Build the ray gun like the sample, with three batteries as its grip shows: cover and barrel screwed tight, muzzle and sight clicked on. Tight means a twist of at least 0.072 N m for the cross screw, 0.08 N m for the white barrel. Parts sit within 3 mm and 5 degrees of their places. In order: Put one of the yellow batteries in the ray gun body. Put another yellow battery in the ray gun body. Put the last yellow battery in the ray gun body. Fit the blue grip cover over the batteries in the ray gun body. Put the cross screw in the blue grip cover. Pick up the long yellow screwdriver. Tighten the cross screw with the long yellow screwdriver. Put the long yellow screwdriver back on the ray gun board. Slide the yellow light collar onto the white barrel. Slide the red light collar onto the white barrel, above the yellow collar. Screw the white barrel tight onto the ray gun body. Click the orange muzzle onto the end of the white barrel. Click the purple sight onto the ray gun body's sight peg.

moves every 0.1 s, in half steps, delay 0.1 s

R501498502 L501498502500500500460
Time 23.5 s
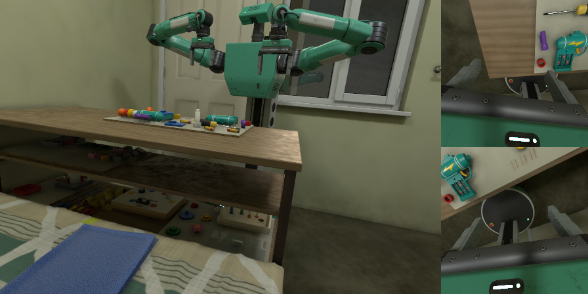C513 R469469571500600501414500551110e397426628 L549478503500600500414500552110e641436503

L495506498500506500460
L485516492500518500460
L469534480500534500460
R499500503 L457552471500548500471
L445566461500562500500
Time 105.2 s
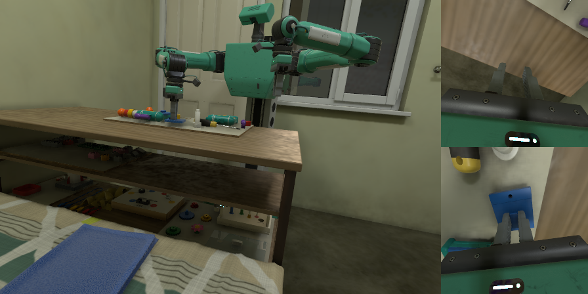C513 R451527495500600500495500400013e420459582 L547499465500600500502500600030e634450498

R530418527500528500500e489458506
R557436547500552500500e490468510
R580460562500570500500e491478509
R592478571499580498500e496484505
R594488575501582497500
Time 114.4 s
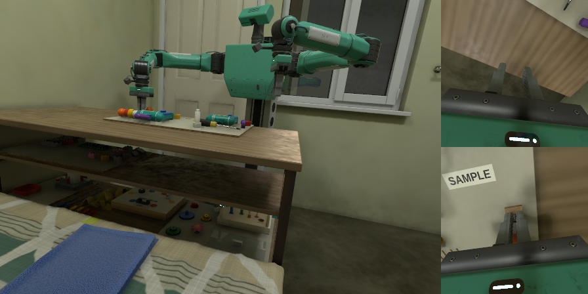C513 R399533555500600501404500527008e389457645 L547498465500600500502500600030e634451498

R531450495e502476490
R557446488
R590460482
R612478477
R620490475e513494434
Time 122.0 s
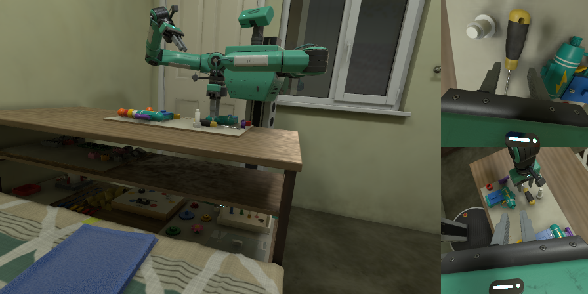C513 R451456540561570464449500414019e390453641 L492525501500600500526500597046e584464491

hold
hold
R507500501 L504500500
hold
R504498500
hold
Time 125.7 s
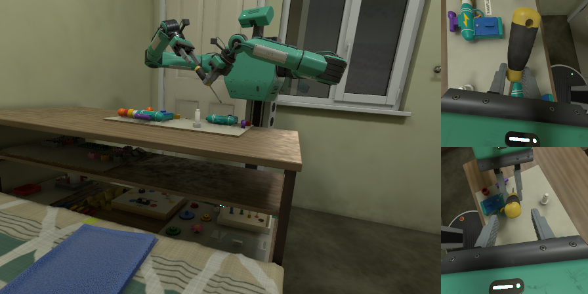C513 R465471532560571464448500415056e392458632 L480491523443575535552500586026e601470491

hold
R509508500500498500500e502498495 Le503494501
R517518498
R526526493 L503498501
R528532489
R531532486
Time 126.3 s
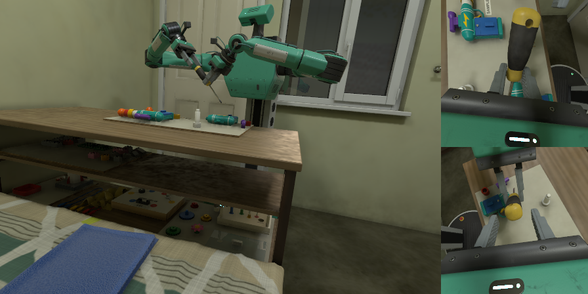C513 R469476531561571464449500414056e392459629 L480491523443575534552500586026e602469491

R535534484
R535534484
R533534485
R527528486
R521520489e508506480
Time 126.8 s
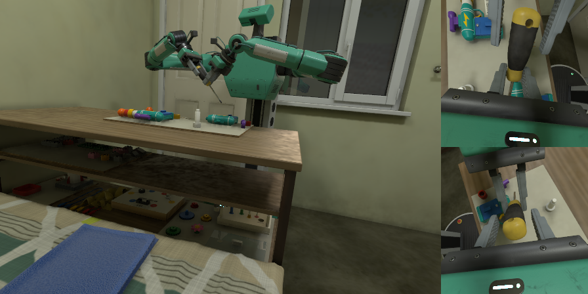C513 R477485526561571464449500414056e395463622 L480491523443575535552500586026e602469491

R513510495e502502492
R504502500e501502497
Re501502497
R501498502500498500460
R501498502500498500460
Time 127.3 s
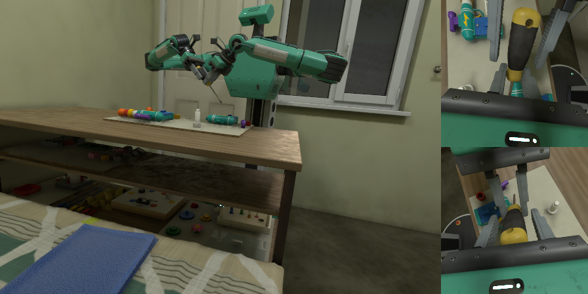C513 R479487525561571464449500414055e395463621 L480491523443575535552500586026e602470491

R501498502498500501460
R501498502498500501490
R501498502500500500490
R501498502500500500490
hold
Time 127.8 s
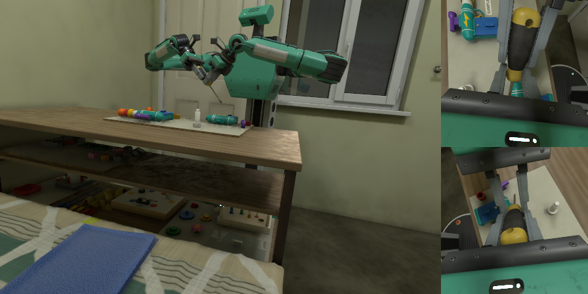C513 R479487525561571465450500414032e395463621 L480491523443575534552500586026e601469491

hold
hold
hold
L501498502500500500524
hold
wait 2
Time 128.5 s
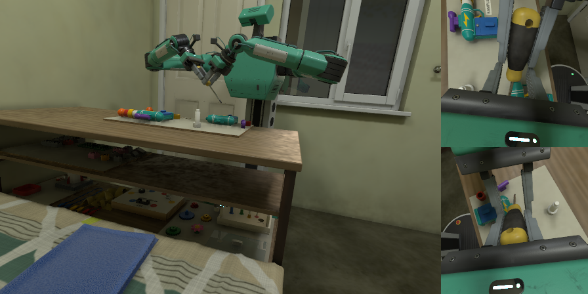C513 R479487525561571464449500414032e395463621 L480491523443575534552500586050e601469491

L506492499
L517480493
L535468481
L557460467
L580468455
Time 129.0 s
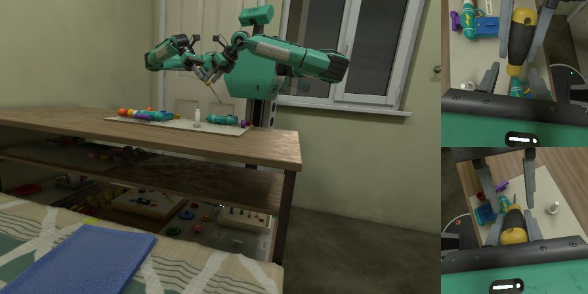C513 R479487525561571464449500414032e395463621 L485487520443575534552500586050e608467492

L598484446e595494517
L608496438e606496525
L611498436
R504498503497494504500 L611500436500500500500
R509498504491484509500 L608498438
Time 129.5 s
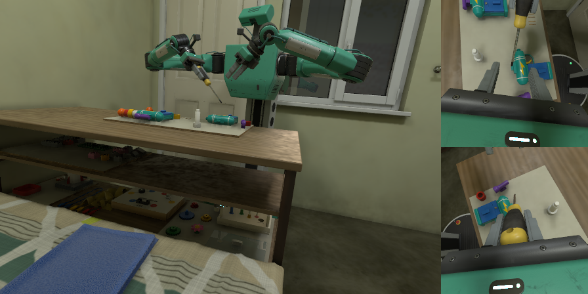C513 R479487525561571465450500414032e395463621 L512484504443575534552500586050e635467499

R517498507485468519500 L604498440
R526498507479452529500 L592498447e566490535
R531498506477440537500 L571500458
R532498508473434539500 L550500471
R532498510471432540500e525474448 L530500484
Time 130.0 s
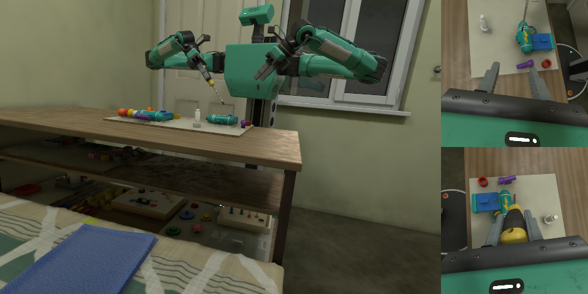C513 R485487526555580476490477403032e400460610 L535484490443574534552500586050e651465507

R530496509470434541500e526466450 L512498496
R532496508471432543500e528466451 L499496503500500500500
R531496506472432542500 L497496504
R531498506479430536500
R532496508486426530500
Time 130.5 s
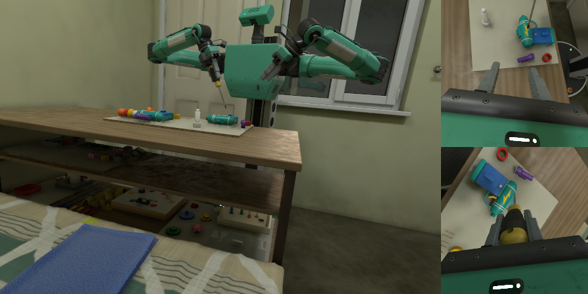C513 R493487527535592482558464427032e407452597 L538484488443574534552500586050e651465507

R533496512493420526500
R532496513498420526500e544476450
R531496511498420526500e548472450
R530496509496420527500e551478450
R529496507495424525500e549480456
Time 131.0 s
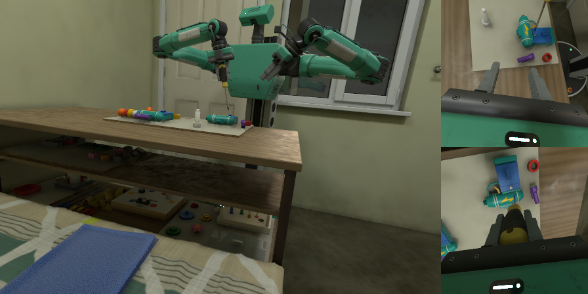C513 R502487529518598497598482489032e419446584 L538484488443574534552500586050e651465507

R527498508497426524500e546478462
R522502507497438520500
R515508503499458514500
R506510503499476507500
R502506504499490503500
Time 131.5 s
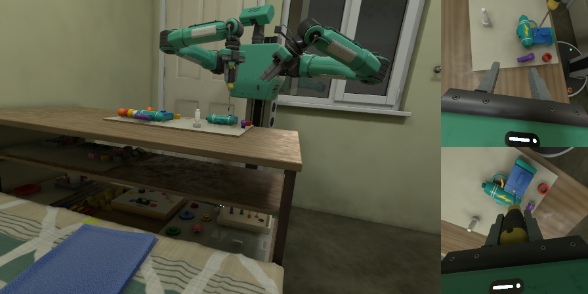C513 R507488530500600500591500542032e428443577 L538484488443574534552500586050e651465507

hold
hold
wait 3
R497498504 L497496504
hold
hold
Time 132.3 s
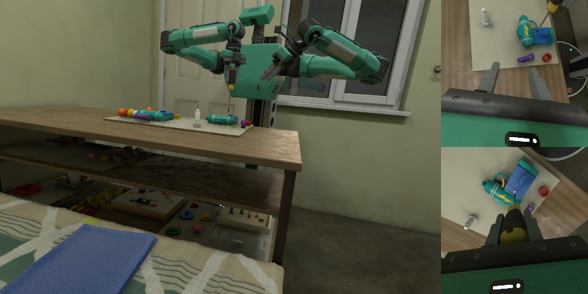C513 R507489530500600500590500544032e428443577 L538484488443574534552500586050e651465507

hold
hold
R500502504
R500506504
R500510504
R499508503
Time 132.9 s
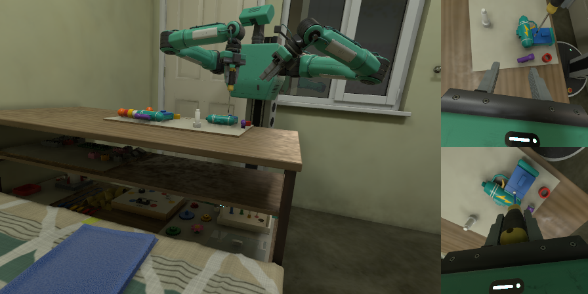C513 R507490531500600500590500544032e428444577 L538484488443574534552500586050e651465507

R499508503
R499508503
R499508503
R499508503
R499508503
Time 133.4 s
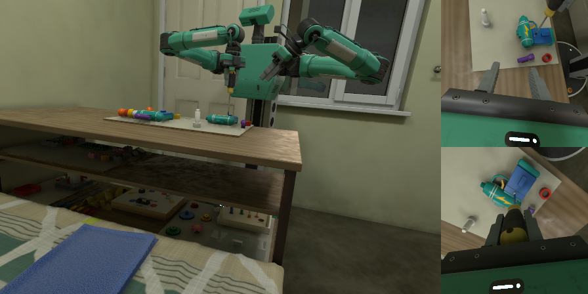C513 R507493531500600500590500544032e427445577 L538484488443574534552500586050e651465507

R499498503
hold
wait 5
R499500503
R499506503
R499510503500524500500
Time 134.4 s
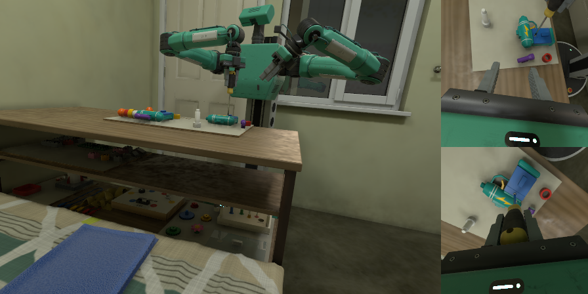C513 R507493531500600500590500544032e427445577 L538484488443574534552500586050e651465507

R499508503500562500500
R499508503500590500500
R499508503500596500500
R499506503500598500500
R499506503499598498500
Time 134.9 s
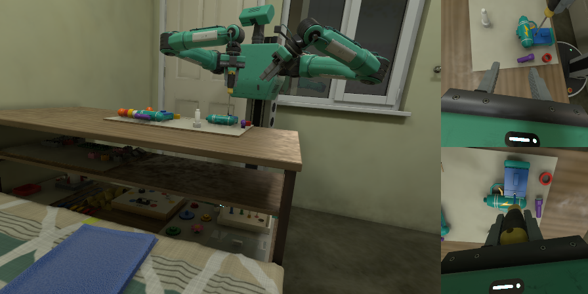C513 R507493531500600500598500481032e428445577 L538484488443574534552500586050e651465507

R497506504499598498500
R499506503500598500500
R499506503500598500500
R499506503500598500500
R499506503500598500500
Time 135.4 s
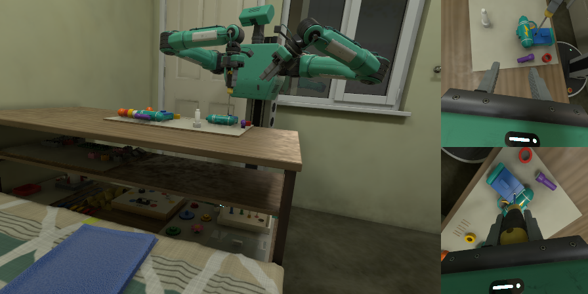C513 R507493531500600500547500412032e427444577 L538484488443574534552500586050e651465507

R499506503500598500500
R499506503500598500500
R499506503500598500500
R499506503500598500500
R499506503500598500500
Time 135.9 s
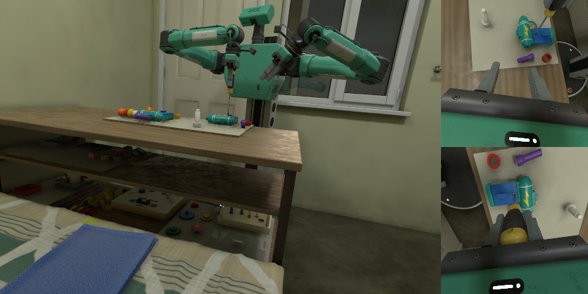C513 R507493531501600500461500408032e427442577 L538484488443574534552500586050e651465507

R499506503500598500500
R499506503500598500500
R499506503500598500500
R499506503500596500500
R499506503500576500500
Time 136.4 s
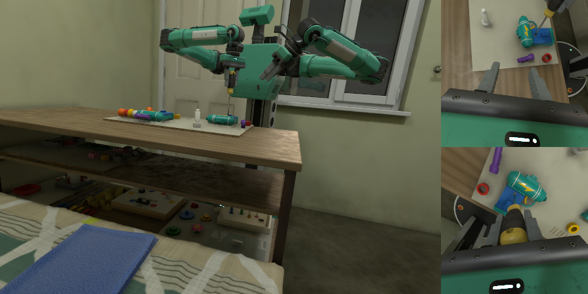C513 R508493531500600499404500472032e427440578 L538484488443574534552500586050e651465507

R500506504500552500500
R500506504500536500500
R499506503502532499500
R499506503502532499500
R500506504500534500500
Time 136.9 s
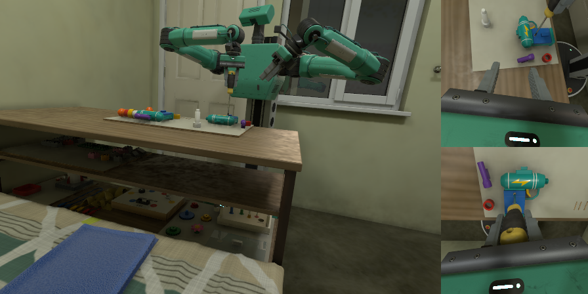C513 R507493530500600500401500515032e428439578 L538484488443574534552500586050e651465507

R500506504500538500500
R499506503502562499500
R499508503502584499500
R500506504500596500500
R500506504500598500500
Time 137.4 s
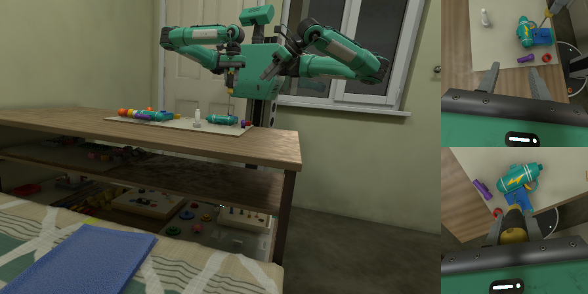C513 R507493530500600500424500565032e428437578 L538484488443574534552500586050e651465507

R499506503502598499500
R499506503502600499500
R500506504500578500500
R500506504500540500500
hold
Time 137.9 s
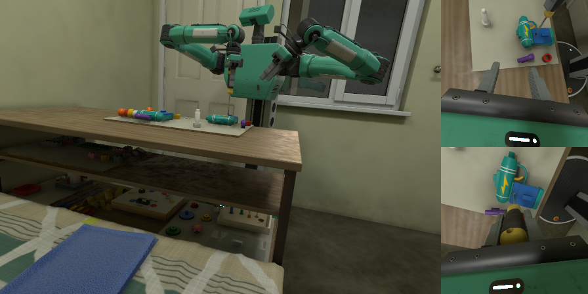C513 R507493531499600500491500600032e428435578 L538484488443574534552500586050e651465507

hold
R499496503
R499492503500492500500
R500492504500456500500
R500496504500418500500
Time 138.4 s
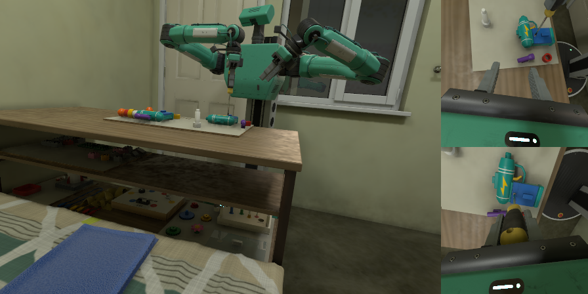C513 R507492530500600500487500599032e428435578 L538484488443574534552500586050e651465507

R500498504500398500500
R499498503500394500500e500520496
R499498503500392500500
R499498503501394502500
R500498504501392502500e499512498
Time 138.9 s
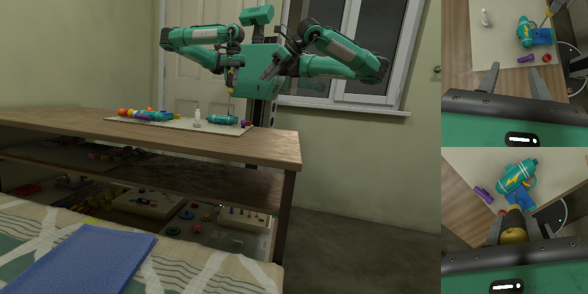C513 R507492531500600500413500549032e428441577 L538484488443574534552500586050e651465507

R499498503500394500500
R499498503500392500500
R499498503500394500500
R499498503500394500500e501512497
R499498503501394502500
